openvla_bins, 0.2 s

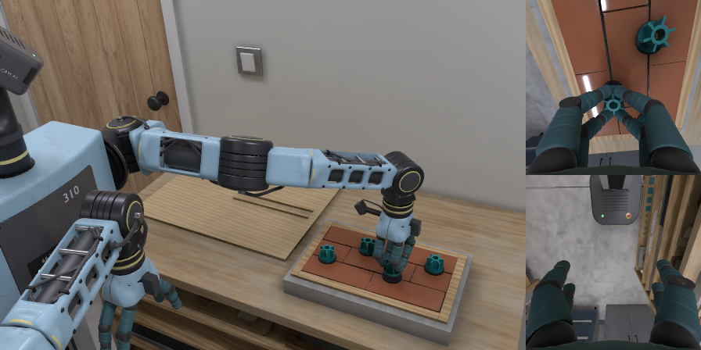R -194 244 825, 7 85 52, 47 -48 74, 112, tips 19 -66 131, 19 66 131, -19 66 131, -19 -66 131. L 277 185 1086, 7 85 52, 60 -45 66, 0, tips 19 7 130, 19 -8 131, -19 -6 131, -19 9 131. Base. Camera 832, -7 -85 -52

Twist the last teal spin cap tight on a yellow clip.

128 128 128 128 128 128 255 128 128 128 128 128 128 128 128 128 128 128 128 128 128 128 129 142 137 11 128 132 129 128 123 129 128 123 129 128 133 129 128 128 128
